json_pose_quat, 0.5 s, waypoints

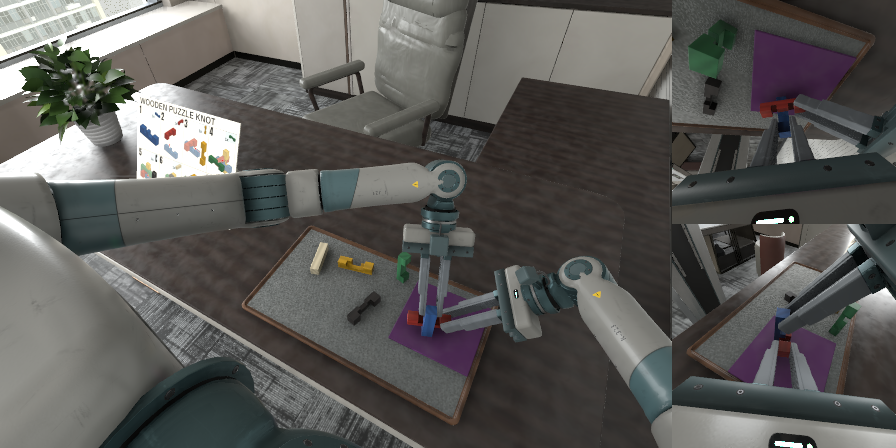R 521 -226 49, -29 72 -63, 93 37 0, 21. L 507 -190 87, -53 -20 -82, 37 -93 -1, 21. Base. Camera 98 -269 746, 57 40 -72, 51 -86 -8
{"right": {"position": [0.521, -0.226, 0.049], "rotation": [0.355, -0.508, -0.747, -0.240], "gripper": 0.021}, "left": {"position": [0.507, -0.190, 0.087], "rotation": [0.052, 0.937, 0.178, -0.295], "gripper": 0.021}, "base": [0.000, 0.000, 0.000]}

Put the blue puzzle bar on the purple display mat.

{"right": {"position": [0.520, -0.226, 0.048], "rotation": [0.353, -0.509, -0.748, -0.238], "gripper": 0.011}, "left": {"position": [0.507, -0.189, 0.088], "rotation": [0.055, 0.938, 0.178, -0.293], "gripper": 0.036}}
